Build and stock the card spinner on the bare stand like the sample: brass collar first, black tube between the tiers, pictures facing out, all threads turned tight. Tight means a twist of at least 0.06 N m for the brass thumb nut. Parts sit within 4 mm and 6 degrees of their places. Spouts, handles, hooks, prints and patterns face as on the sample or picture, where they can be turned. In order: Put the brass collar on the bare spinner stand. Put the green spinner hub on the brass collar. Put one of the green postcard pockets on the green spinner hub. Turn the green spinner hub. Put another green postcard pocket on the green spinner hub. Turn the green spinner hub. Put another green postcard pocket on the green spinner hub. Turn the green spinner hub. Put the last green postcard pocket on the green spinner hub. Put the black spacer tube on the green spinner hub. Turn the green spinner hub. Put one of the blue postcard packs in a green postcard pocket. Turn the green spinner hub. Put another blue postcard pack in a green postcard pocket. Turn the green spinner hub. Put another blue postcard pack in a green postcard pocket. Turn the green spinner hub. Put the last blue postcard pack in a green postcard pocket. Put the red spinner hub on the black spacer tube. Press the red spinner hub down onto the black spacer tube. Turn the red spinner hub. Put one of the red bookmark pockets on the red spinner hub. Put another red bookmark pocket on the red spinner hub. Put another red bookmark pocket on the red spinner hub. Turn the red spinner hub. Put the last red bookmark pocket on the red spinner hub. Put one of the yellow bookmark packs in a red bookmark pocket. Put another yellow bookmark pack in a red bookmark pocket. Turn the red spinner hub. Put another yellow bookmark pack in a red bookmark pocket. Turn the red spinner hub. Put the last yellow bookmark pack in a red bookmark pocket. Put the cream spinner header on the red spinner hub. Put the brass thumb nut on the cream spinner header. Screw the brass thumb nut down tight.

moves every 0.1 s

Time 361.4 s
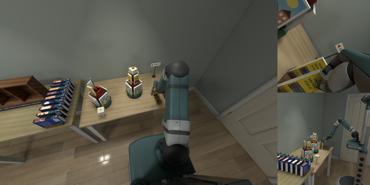C550 R550682425527590535472473592000t515536624i517558625m506544571e545564339 E491550

R500482500i502485495m500500497
R494469496500499500500m500500497
R483459489500497500500
R471456480500495500500m500500497
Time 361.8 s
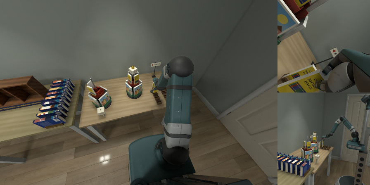C550 R545668422526590536469472591000t515536624i516558625m506544568e543555332 E491550

R460461472500493500500
R453467468500491500500t502517494m500500497
R449472468500489500500
R446475469500488500500m500501498
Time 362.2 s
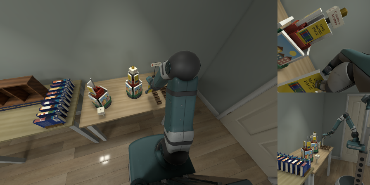C550 R526655410521589540457472586000t515536624i516558625m506544564e537543317 E491550

R443478470500488501500
R440481473500487501500
R437483476500486500500
R435485480499486500500
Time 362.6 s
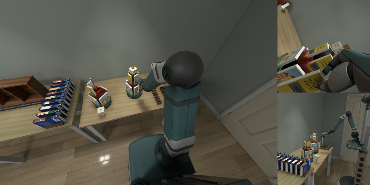C550 R502647399513589543442472576000t515536624i516558625m506545564e531537305 E491550

R434486483499486501500
R433487487500486501500
R432489489500486501500
R431490491500487501500
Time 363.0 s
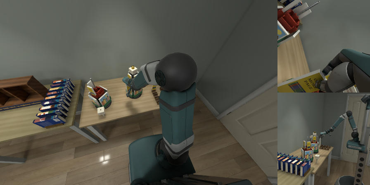C550 R475641394504589545428472564000t515536624i516558625m506545564e526537301 E491550

R431489493500487501500
R431489493500488501500
R431489493500488501500
R431488494500489501500
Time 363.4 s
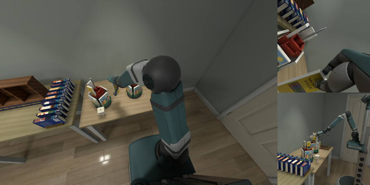C550 R448637391497589545419471551000t515536624i516558625m506545564e517539302 E491550

R432488494500490501500
R436487493500491501500
R444488493501492501500
R457489495501494501500
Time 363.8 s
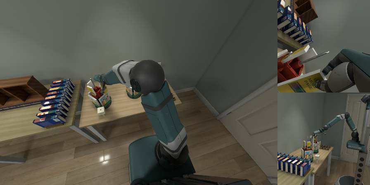C550 R424632389491589544413471541000t515536624i516558625m506545564e509543304 E491550

R470492496500496501500t503516495m500500499
R482495497
hold
hold
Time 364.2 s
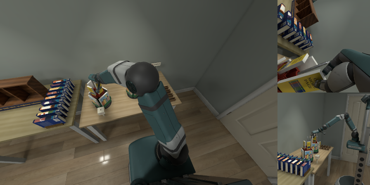C550 R417630388489589544413470538000t516536624i516558625m507545563e505545305 E491550

hold
R494500502501498498500
R488501505501496495500
R488503505501496495500
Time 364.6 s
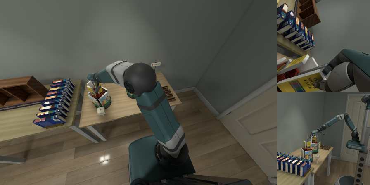C550 R414630389492589544410474535000t516536625i516558625m507545563e503547306 E491550

R491504503501497496500
R496503500
R498502499
R500503499
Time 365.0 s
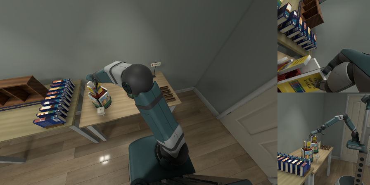C550 R412632390493589545409476533000t516536625i516558625m507545563e501548307 E491550

R500505500
hold
hold
hold
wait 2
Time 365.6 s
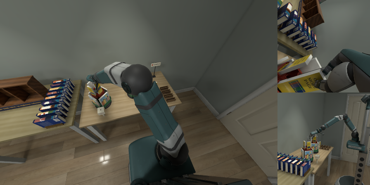C550 R412633390493589545409476533000t516536625i516558625m507545563e501549308 E491550

R501506500499501500500
R501513501t501516494
R501517501499501501500
R501516501499501501500
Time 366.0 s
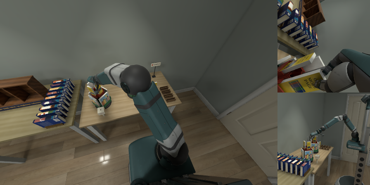C550 R413638390493590544409476534000t516536624i516558625m507545563e500550309 E491550

R501514501
R501512501499501500500
R501507500
hold
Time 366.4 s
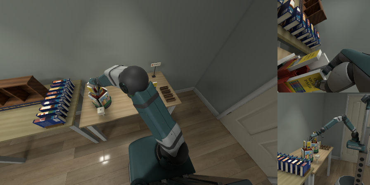C550 R413643390493590543410476536000t516536624i516558625m507545563e499552310 E491550

hold
hold
Rt501512496i502488496
R501500500t500504499i500496499
Rt500499500i500501500
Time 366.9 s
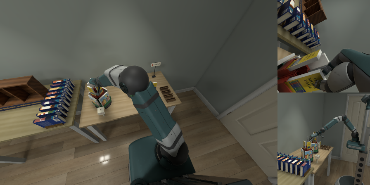C550 R413642390493590543410476536002t516535625i516558626m507545563e498552311 E491550

R501500499t500497500i500503500
R501500499t500495500i500505500
R502498499t500483499i499517499m500499505
R501490500t500482500i500518500m500499504
